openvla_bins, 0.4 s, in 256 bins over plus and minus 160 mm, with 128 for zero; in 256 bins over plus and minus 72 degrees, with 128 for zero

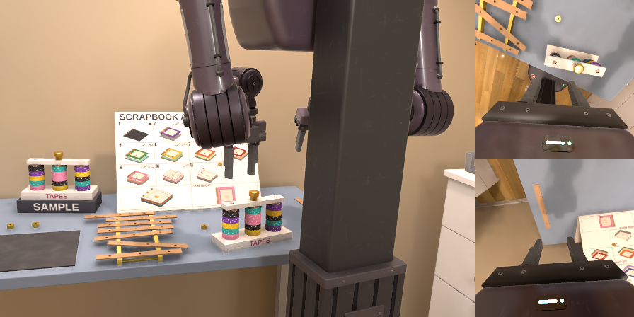R 205 -34 1334, -14 78 61, -97 2 -24, 51. L 6 31 1085, -4 97 23, 80 -11 59, 56. Base. Camera 472, 4 -97 -23

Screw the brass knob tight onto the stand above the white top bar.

127 128 127 128 128 128 117 106 125 96 128 128 128 138 128 128 128
